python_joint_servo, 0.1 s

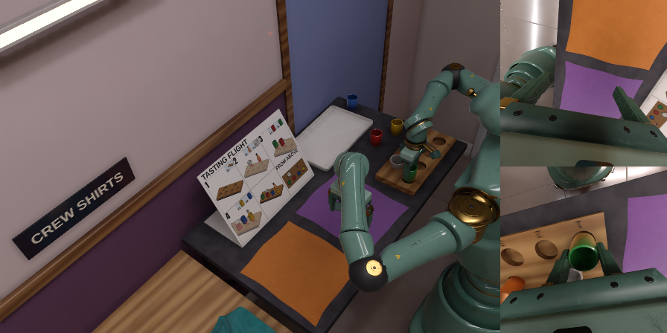R joints 101 24 -93 123 -125 106 -114, 368 -51 74, 0 0 -100, 0 100 0, 45. L joints 103 75 -71 127 155 -136 15, 377 329 188, -1 0 -100, 100 -1 -1, 110. Torso joints 267. Base. Camera -80 1088 1276, 54 -48 -69, -74 -66 -12
right.servo_j([1.766, 0.412, -1.624, 2.143, -2.179, 1.845, -1.998])
right.gripper.move(0.045)
left.servo_j([1.799, 1.302, -1.245, 2.217, 2.697, -2.365, 0.253])
left.gripper.move(0.110)
torso.move(0.267)
base.move(0.000, 0.000, 0.000)

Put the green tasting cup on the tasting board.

right.servo_j([1.751, 0.410, -1.640, 2.140, -2.196, 1.832, -1.993])
right.gripper.move(0.039)
